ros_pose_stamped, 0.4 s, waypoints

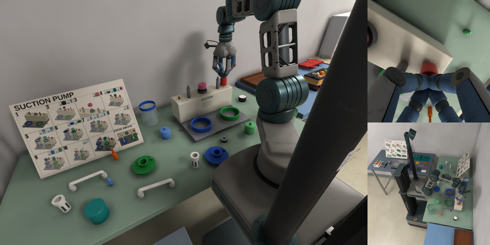R 572 -161 192, 0 0 -100, -23 -97 0, 1, tips 0 -10 155, 10 0 155, 0 10 155, -10 0 155. Base. Camera -130 376 534, 75 -30 -59, -43 -90 -9
pose: {position: {x: 0.5717, y: -0.1615, z: 0.1923}, orientation: {x: 0.993, y: -0.118, z: 0.000, w: 0.001}}
gripper: {position: 0.0012}
thumb: {thumb_x: 0.0000, thumb_y: -0.0101, thumb_z: 0.1551}
index: {index_x: 0.0096, index_y: 0.0000, index_z: 0.1551}
middle: {middle_x: 0.0000, middle_y: 0.0101, middle_z: 0.1552}
ring: {ring_x: -0.0095, ring_y: 0.0000, ring_z: 0.1550}
base: {forward: 0.0000, left: 0.0000, turn_left: 0.000}

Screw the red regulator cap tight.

pose: {position: {x: 0.5718, y: -0.1623, z: 0.1926}, orientation: {x: 0.940, y: 0.342, z: 0.001, w: 0.002}}
gripper: {position: 0.0037}
thumb: {thumb_x: 0.0000, thumb_y: -0.0125, thumb_z: 0.1564}
index: {index_x: 0.0108, index_y: 0.0000, index_z: 0.1553}
middle: {middle_x: 0.0000, middle_y: 0.0113, middle_z: 0.1553}
ring: {ring_x: -0.0105, ring_y: 0.0000, ring_z: 0.1550}
